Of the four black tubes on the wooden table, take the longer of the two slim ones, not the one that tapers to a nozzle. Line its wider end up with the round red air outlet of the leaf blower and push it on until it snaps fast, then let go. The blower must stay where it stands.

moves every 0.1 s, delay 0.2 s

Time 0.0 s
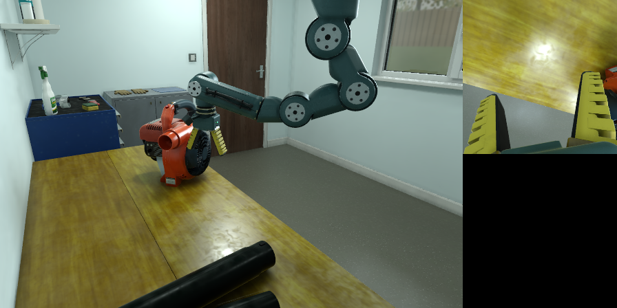C520 R479585498498600505409496542092e545541461

hold
R501500492499501500500
R503501479498502501500
R504503465497503502500
R505504455496505503500
R505504448496506503500
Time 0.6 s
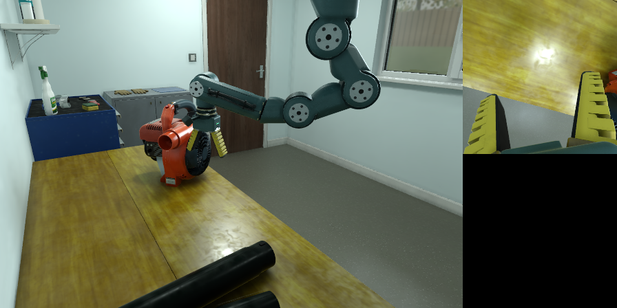C520 R479585491497600503410496544092e547541460

R506506445495506503500
R506507443494506504500
R506508443494506504500
R505509443493506504500
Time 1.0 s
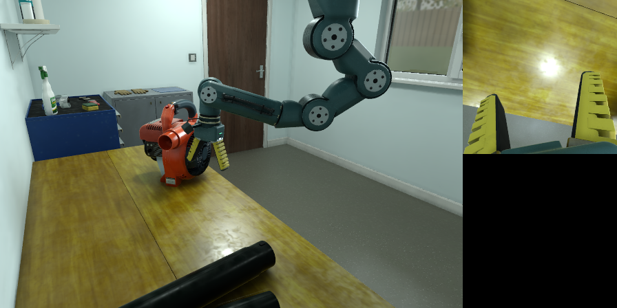C520 R481587469492600498415495552092e557542457

R504510443493507504500
R504512443493507504500
R503514443493507504500
R503515444493507504500
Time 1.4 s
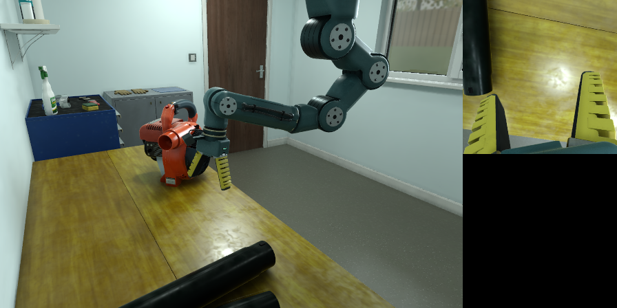C520 R483591444486599491421494560092e565544458

R502517444492508505500
R502519445492508505500
R501521446492508505500
R500522449492508505500
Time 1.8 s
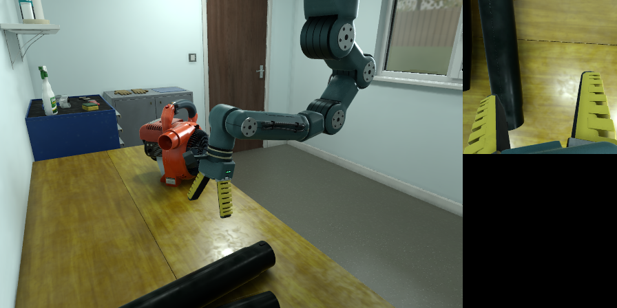C520 R484598420478596484428495570092e566546460

R499523453492508505500
R499521460493507505500
R499518469494505504500
R499512481496503502500
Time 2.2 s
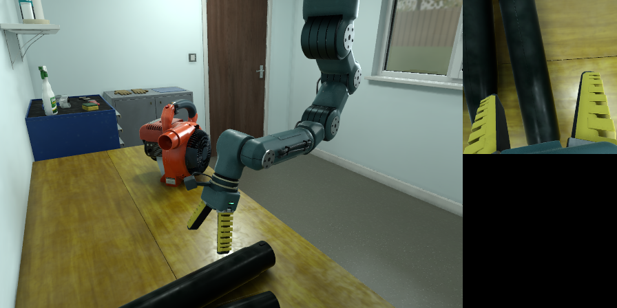C520 R484608399469592477437498578092e562550458

R499505492
R499501498
hold
hold
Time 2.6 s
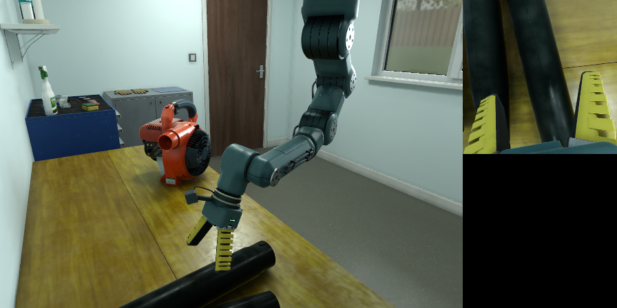C520 R484612392466590475441500580092e560553456

hold
R494508498500501501500
R488517496
R484526493
R484531492499500500500
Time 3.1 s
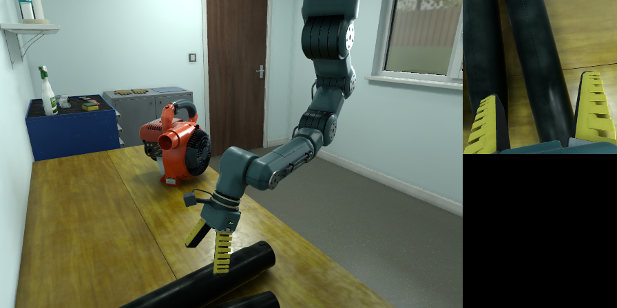C520 R482614392465590475441499581092e559553455

R486531492
R489527493
R492522494
R494517495
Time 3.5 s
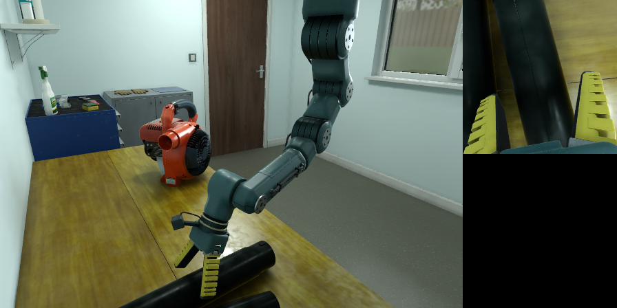C520 R476627388465590475441500581092e554556449

R496511497
R497507498
hold
hold
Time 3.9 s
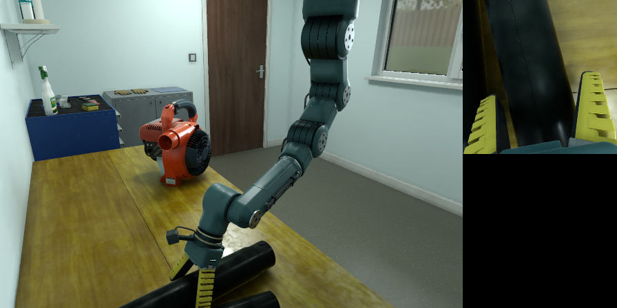C520 R473634386465590474441500581092e550558444

hold
hold
R500500500500500500460
R500500500500500500460
R500500500500500500460
